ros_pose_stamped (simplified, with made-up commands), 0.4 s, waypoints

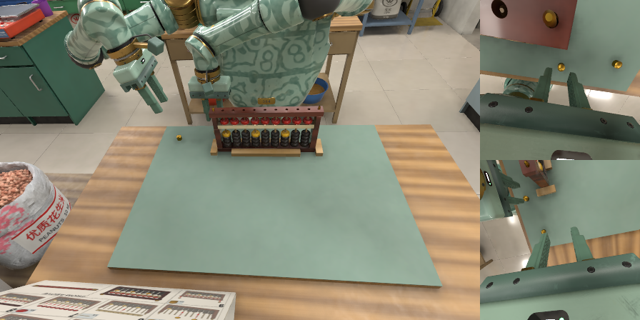R 373 -265 207, 0 25 -97, 100 0 -1, 36. L 274 -157 87, 8 0 -100, -6 -100 0, 27. Base. Camera 902 6 563, -68 -11 -73, -8 99 -8
right_pose: {position: {x: 0.3727, y: -0.2647, z: 0.2066}, orientation: {x: -0.703, y: -0.699, z: -0.089, w: 0.092}}
right_gripper: {position: 0.0363}
left_pose: {position: {x: 0.2743, y: -0.1567, z: 0.0866}, orientation: {x: -0.999, y: 0.029, z: -0.041, w: 0.000}}
left_gripper: {position: 0.0273}
base: {forward: 0.0000, left: 0.0000, turn_left: 0.000}

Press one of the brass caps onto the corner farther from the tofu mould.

right_pose: {position: {x: 0.3726, y: -0.2645, z: 0.2065}, orientation: {x: -0.703, y: -0.699, z: -0.088, w: 0.093}}
left_pose: {position: {x: 0.2721, y: -0.1620, z: 0.0711}, orientation: {x: -0.999, y: 0.003, z: -0.041, w: 0.001}}
base: {forward: 0.0001, left: -0.0001, turn_left: 0.000}
